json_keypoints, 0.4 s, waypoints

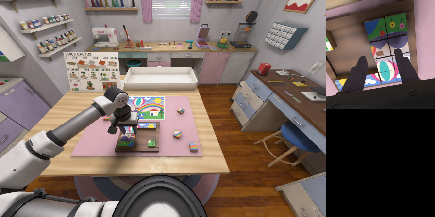R 583 141 85, 0 0 -100, 7 100 0, 46. Base. Camera 251 -5 573, 70 -5 -71, -7 -100 0
{"arm": {"points": [583.3, 141.8, 205.0, 581.1, 108.4, 85.1, 585.5, 174.4, 84.9]}, "base": [0.0, 0.0, 0.000]}

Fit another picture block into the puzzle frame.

{"arm": {"points": [583.9, 141.9, 240.6, 581.6, 108.5, 120.8, 586.0, 174.4, 120.5]}, "base": [-0.1, 0.1, 0.000]}
